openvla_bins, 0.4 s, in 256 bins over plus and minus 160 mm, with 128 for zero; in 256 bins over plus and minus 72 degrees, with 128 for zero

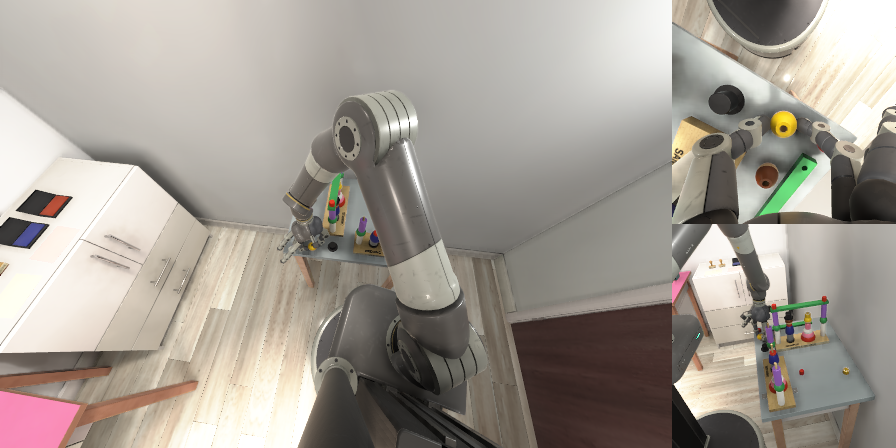R -98 86 915, 5 58 81, -93 32 -17, 33, tips 0 -30 176, 30 124 158, 0 26 178, -30 124 157. Camera 870, 0 -48 -88

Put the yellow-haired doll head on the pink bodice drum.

136 118 96 128 128 127 27 128 134 126 128 120 134 128 122 125 128 120 134
